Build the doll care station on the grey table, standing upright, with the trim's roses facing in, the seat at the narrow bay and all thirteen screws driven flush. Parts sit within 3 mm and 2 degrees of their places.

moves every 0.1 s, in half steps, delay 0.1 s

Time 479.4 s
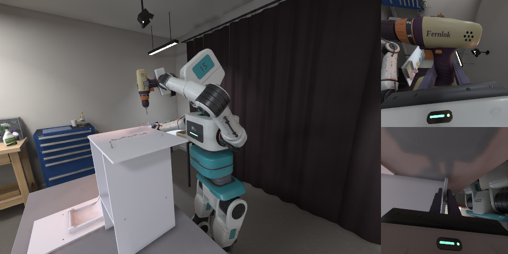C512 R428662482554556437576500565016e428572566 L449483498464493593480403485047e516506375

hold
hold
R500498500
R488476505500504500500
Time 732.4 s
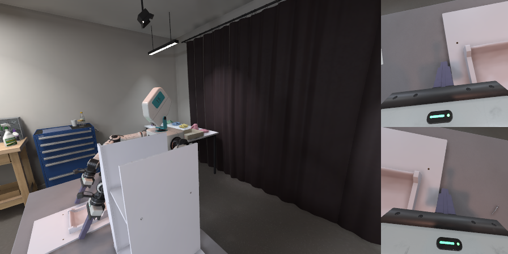C512 R306672478462587468436500577000e335595572 L357672413460587470439499579000e454619460

R502504499
hold
hold
R502504496 L498504504
R507504492 L496504508
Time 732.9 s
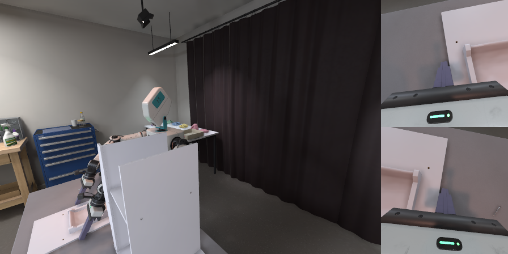C512 R306673478462587468436500577000e335596572 L357673413460586470439500579000e454620461

R510504487 L491504512
R513504485 L488504514
R513504485 L487504515
R513504485 L485504517
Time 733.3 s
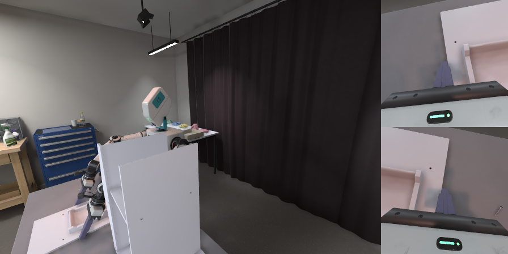C512 R307673477461587469436499577000e336596570 L356673415461587469439500579000e453620461

R517504479 L482504519
R519504475 L478504524
R524504472 L476504528
R526506468 L472504532
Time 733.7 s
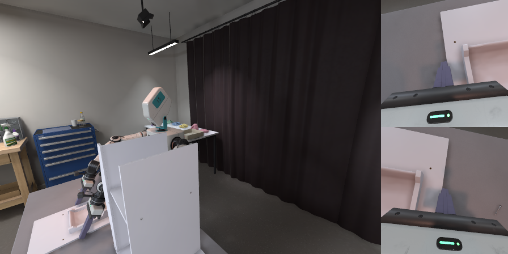C512 R307673476460587471438497578000e338597568 L356673415462587467437502578000e452620461

R529498465 L470496533
R530484464 L468482537
R533470464 L467468538
R537456463 L465454540
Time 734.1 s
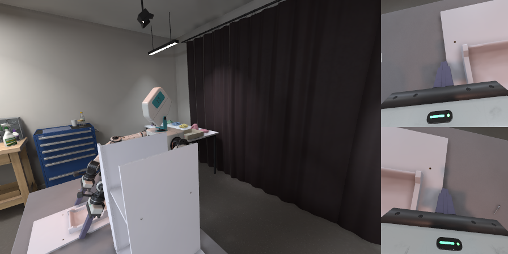C512 R307673476459587473439495579000e339596567 L356673415464587466436504577000e452620461

R540454464 L463450541
R540456464 L462454542
R540464464 L462462542
L462472542
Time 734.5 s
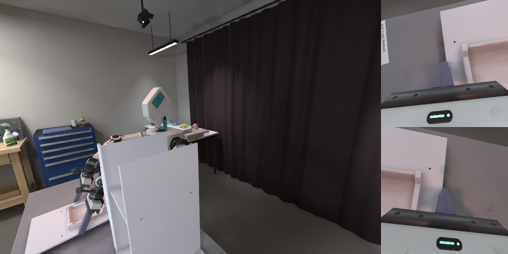C512 R306666475458587474439494579000e339593567 L356666415465587465436505577000e451617461

R540486464 L462482542
hold
hold
R542484463 L462482542
R542476463e503486498 L462474542e491488505
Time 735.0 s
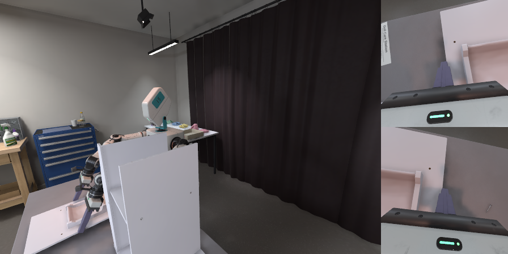C512 R306664475458587475439494579000e340592567 L356664415466587465436505577000e451616461

R540464464e502474499 L462462542e491476505
R541454465e502462499 L462450542e491466505
R541446465e502456499 L462442542e491460505
R540436464e502452499 L462432542e490454503
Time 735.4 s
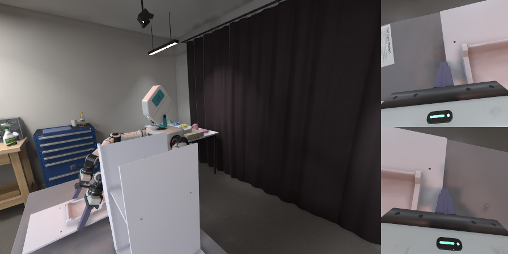C512 R306659475458587475439494579000e340587566 L356660415466587465436505577000e450611461

R541438465e502454499 L462434542e490456503
R542448465e502460499 L463444544e491462505
R543450464e502458499 L462446542e491460505
R541452465e503458498 L462446542e491460505
